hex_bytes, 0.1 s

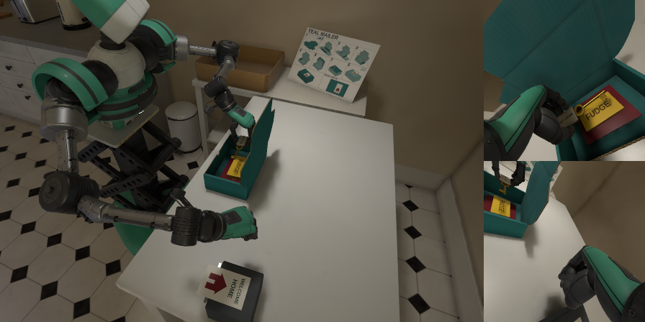R 1 605 361, 14 99 9, 82 -17 55, 0, tips 21 44 80, 17 48 124, 6 43 74, -10 40 66, -22 39 60. L 7 614 754, 0 100 0, -94 0 34, 29, tips 14 -20 124, 21 -65 125, 4 -64 125, -12 -63 122, -27 -62 110. Base. Camera 1476, 0 69 72, 100 -1 0

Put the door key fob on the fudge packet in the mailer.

800800800800800800FFF800800800800800800800800800800800800800800800800800800800800800DA0800800800800800800800800800800800800800800800800800800
